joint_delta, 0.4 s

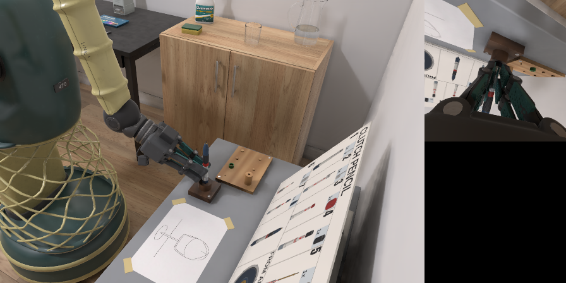R joints 147 -6 7 131 3 43 0, 743 -122 71, 85 10 -51, -12 99 0, 12. Torso joints 458. Base. Camera 997 -677 642, -29 73 -62, 91 40 4

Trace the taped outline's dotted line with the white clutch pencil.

R494500500499499503500532 B500500500
